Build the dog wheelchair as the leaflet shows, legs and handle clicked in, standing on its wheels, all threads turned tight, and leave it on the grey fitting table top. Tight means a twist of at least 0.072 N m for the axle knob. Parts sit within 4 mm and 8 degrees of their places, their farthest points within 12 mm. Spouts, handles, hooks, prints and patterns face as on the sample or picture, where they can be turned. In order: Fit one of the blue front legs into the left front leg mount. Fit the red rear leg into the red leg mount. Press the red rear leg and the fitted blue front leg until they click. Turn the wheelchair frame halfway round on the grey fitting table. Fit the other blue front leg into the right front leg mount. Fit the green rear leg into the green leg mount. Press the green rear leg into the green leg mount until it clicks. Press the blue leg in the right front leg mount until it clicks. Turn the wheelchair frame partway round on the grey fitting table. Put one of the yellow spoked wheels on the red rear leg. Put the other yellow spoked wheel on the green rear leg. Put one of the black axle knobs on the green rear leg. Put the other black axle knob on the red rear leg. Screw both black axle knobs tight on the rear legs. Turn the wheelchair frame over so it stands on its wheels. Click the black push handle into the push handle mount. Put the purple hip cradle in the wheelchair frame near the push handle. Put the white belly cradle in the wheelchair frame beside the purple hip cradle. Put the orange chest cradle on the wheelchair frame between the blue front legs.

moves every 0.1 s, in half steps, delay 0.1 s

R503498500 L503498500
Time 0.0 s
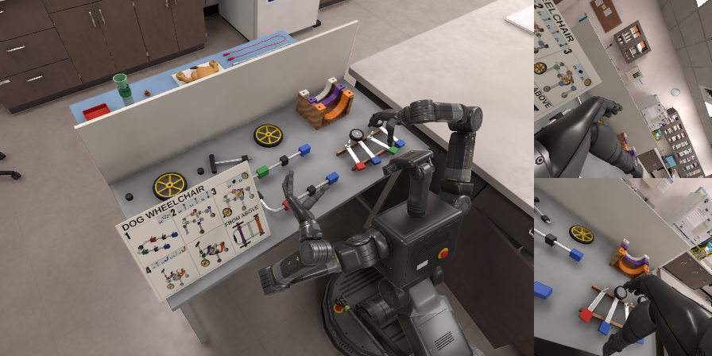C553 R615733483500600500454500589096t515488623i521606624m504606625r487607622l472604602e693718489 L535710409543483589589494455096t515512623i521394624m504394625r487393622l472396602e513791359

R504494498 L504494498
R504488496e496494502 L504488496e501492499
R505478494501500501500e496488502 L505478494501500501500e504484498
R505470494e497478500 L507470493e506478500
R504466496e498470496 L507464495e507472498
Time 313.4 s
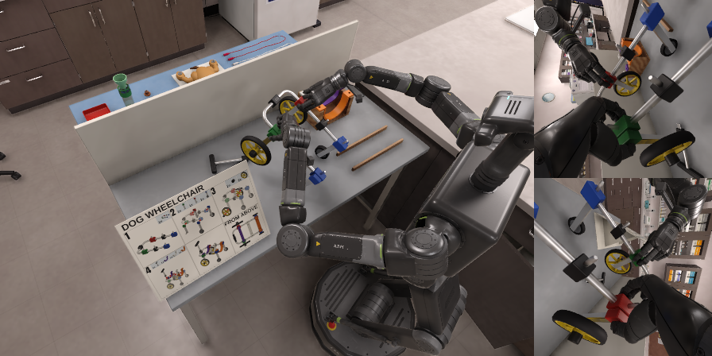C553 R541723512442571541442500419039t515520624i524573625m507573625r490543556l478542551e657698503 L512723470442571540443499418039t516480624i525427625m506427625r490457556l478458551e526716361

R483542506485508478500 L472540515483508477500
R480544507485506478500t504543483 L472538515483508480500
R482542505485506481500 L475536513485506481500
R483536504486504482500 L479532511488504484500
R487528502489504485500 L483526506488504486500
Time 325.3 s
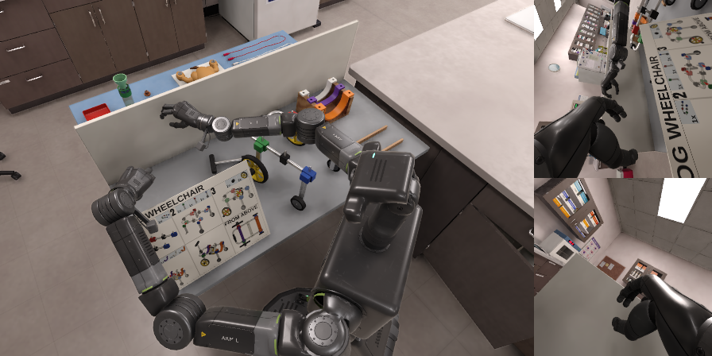C553 R415721484428560535444420524026t515526624i523567625m506567625r490541566l479539560e541702460 L408708397456582537450512414061t515491624i524416625m506416625r490460566l478461559e454705304

R538550529482532487500
R538550527484532485500e499494499
R539550522485530484500
R540548518484528482500
R542552514482530481500
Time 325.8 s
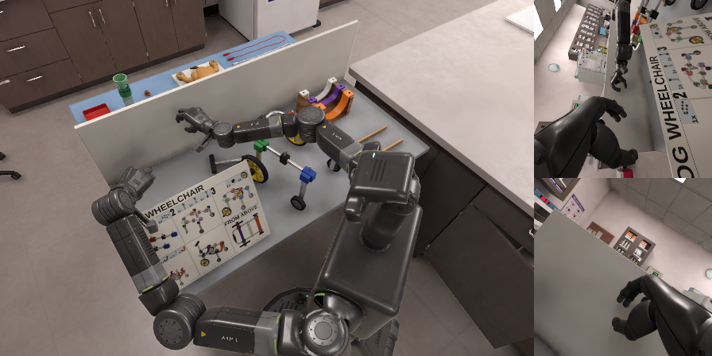C553 R426736493448574542445433551026t515526624i523567625m506567625r490541566l479539560e542702461 L408708397456582537450512414061t515491624i524416625m506416625r490460566l478461559e454705304

R542552511482530481500
R540550507482528481500
R543548504482526481500
R543548501481526480500e484504491
R542546498482526478500e483500490
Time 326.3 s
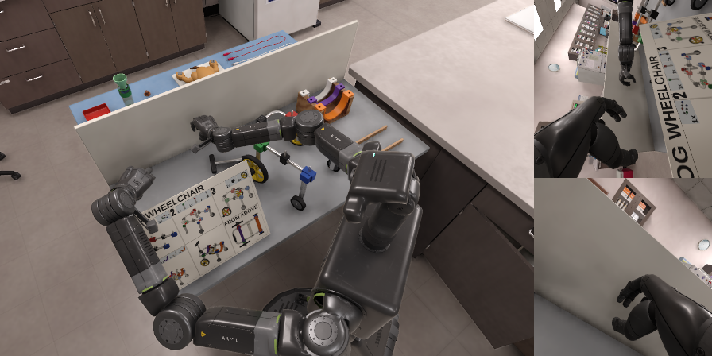C553 R438751495473588538452453574026t515526624i523567625m506567625r490541566l479539560e541704460 L408708397456582537450512414061t515491624i524416625m506416625r490460566l478461559e454705304

R542544495482526478500
R542542492480524477500
R542540490479524478500
R542538490479522478500
R542538490479522478500
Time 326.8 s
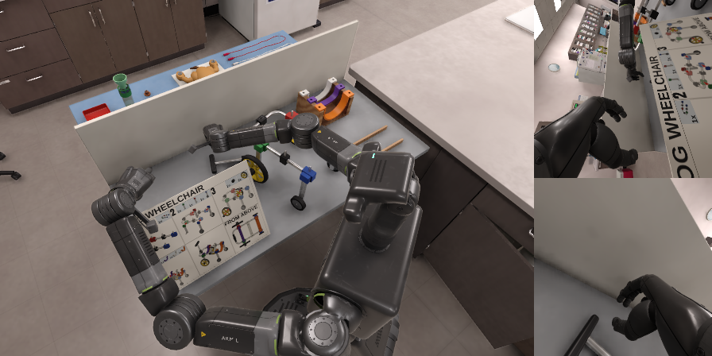C553 R450764494500597524463477590026t515526624i523567625m506567625r490541566l479539560e538705457 L408708397456582537450512414061t515491624i524416625m506416625r490460566l478461559e454705304

R540534488479522478500
R538528488479520481500
R529520489484514485500
R521514492490508491500
R513506495496504496500
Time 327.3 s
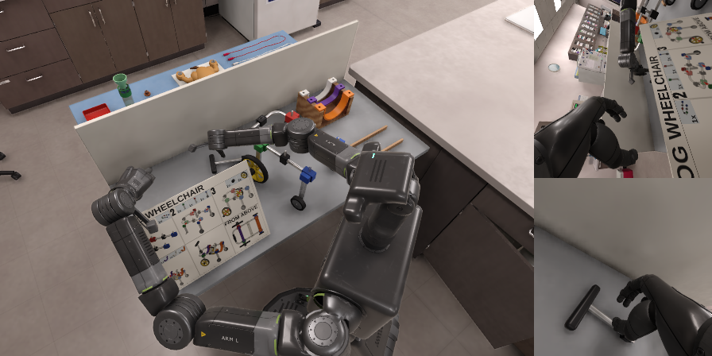C553 R460773491519598506477499597026t515526624i523567625m506567625r490541566l479539560e534708454 L408708397456582537450512414061t515491624i524416625m506416625r490460566l478461559e454705304

hold
R501496499
hold
R500498497
R501510499501500499500
R501524499
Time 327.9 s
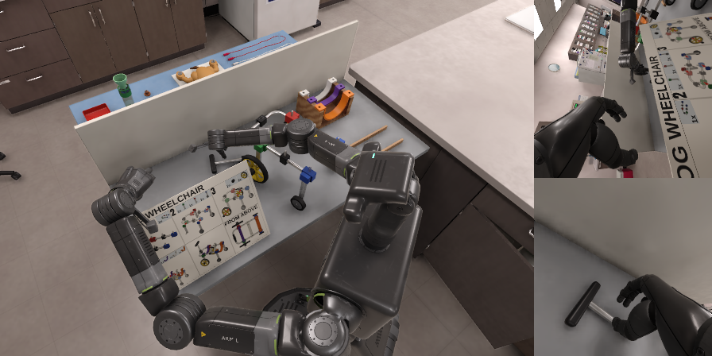C553 R460774490520598505478500598026t515526624i523567625m506567625r490541566l479539560e534708454 L408708397456582537450512414061t515491624i524416625m506416625r490460566l478461559e454705304

R500536497
R501544499
R501540499500500500500
R503532497
R503524497
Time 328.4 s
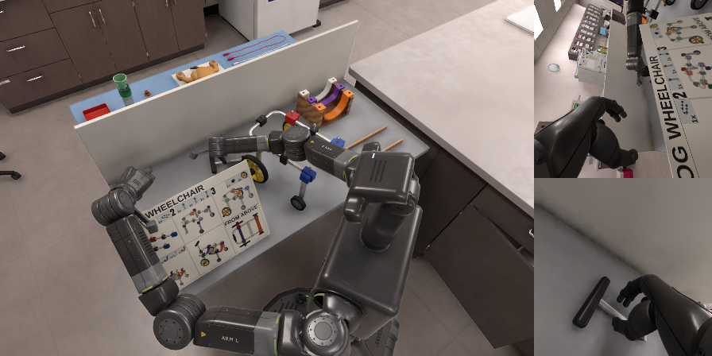C553 R460784491521598505478500598026t515526624i523567625m506567625r490541566l479539560e531713450 L408708397456582537450512414061t515491624i524416625m506416625r490460566l478461559e454705304

R503520497
R501510499
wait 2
Rt500502500i500499500m500498500
Rt500505500i500496500m500496500
hold
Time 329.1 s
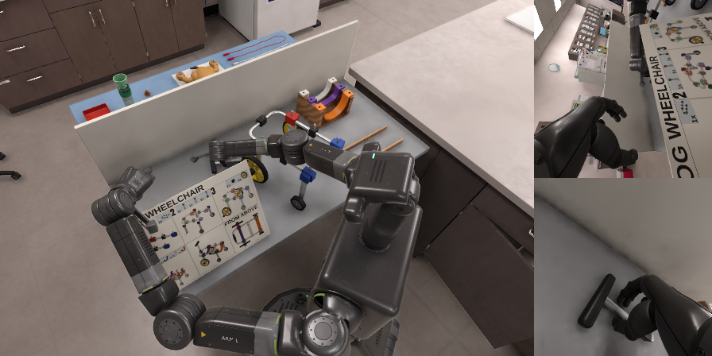C553 R460788491521598505478500598026t515526624i523567625m506567625r490541566l479539560e530715447 L408708397456582537450512414061t515491624i524416625m506416625r490460566l478461559e454705304

Rt500504500i500496500m500496500
Rt500504500i500496500m500496500
Ri500496500m500496500
Rt500504500i500496500m500496500
Rt500499500i500496500m501500500
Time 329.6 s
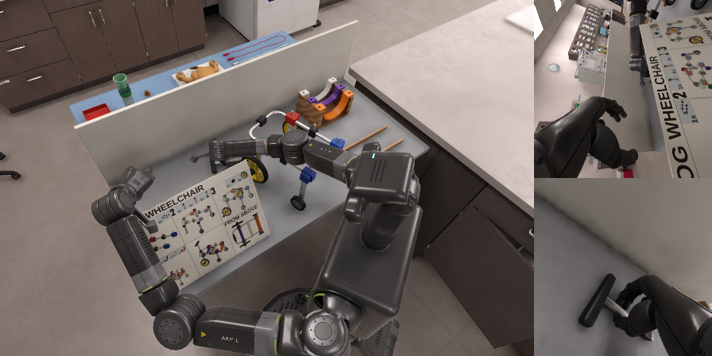C553 R460788490521598505478500598014t515532624i523561625m506561625r490541566l479539560e530715447 L408708397456582537450512414061t515491624i524416625m506416625r490460566l478461559e454705304

Ri500498500m500501500
Rt500507498i500498499m500497499l500500499
Rt501515496i499496498m499494498r500500497l501500497
R503498497t502519494i499494498m500492497
Ri499493497r500500497
